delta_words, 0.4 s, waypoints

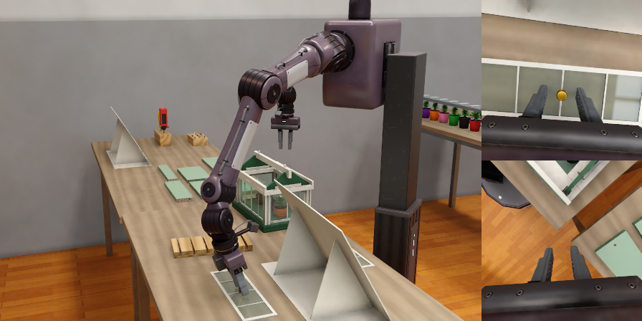R 177 520 2191, 0 100 0, -95 0 30, 26. L -4 711 1362, 29 95 11, 34 0 -94, 44. Base. Camera 732, 0 26 97, 100 1 0

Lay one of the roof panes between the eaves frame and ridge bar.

R left 1 up 1 near 1 tipaway 0 L right 0 tipaway 0 close 44 B500500500
